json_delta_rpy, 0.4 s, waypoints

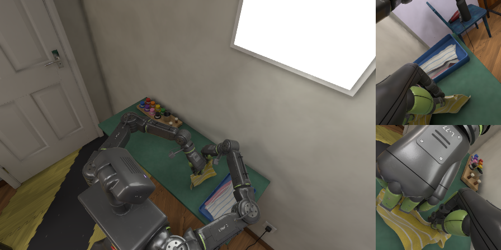R 516 -12 121, 0 -2 -100, -9 100 -2, 0, tips 15 43 126, 27 48 125, 5 52 127, -13 47 122, -28 49 109. L 416 -14 120, 0 -2 -100, -1 100 -2, 0, tips 12 -39 125, 17 -51 125, 5 -51 126, -12 -47 122, -28 -49 110. Base. Camera -64 -327 1076, 54 43 -72, 66 -75 5

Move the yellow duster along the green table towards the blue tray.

{"right": {"position": {"x": -35.6, "y": 130.3, "z": -53.0}, "thumb": {"thumb_x": 2.7, "thumb_y": 26.8, "thumb_z": -11.7}, "index": {"index_x": -6.9, "index_y": -12.1, "index_z": -5.1}, "middle": {"middle_x": -0.1, "middle_y": -9.1, "middle_z": -5.0}, "ring": {"ring_x": 0.0, "ring_y": -0.1, "ring_z": 0.0}, "little": {"little_x": 0.1, "little_y": 0.0, "little_z": 0.0}}, "left": {"position": {"x": -35.7, "y": 130.6, "z": -53.4}, "rotation": {"roll": -0.1, "pitch": 0.0, "yaw": 0.1}, "thumb": {"thumb_x": 6.0, "thumb_y": -26.1, "thumb_z": -10.1}, "index": {"index_x": 2.4, "index_y": 15.5, "index_z": -6.4}, "middle": {"middle_x": -0.5, "middle_y": 7.5, "middle_z": -4.3}, "ring": {"ring_x": 0.0, "ring_y": 0.2, "ring_z": -0.1}, "little": {"little_x": 0.1, "little_y": -0.4, "little_z": 0.0}}, "base": {"forward": 0.0, "left": 0.2, "turn_left": 0.0}}
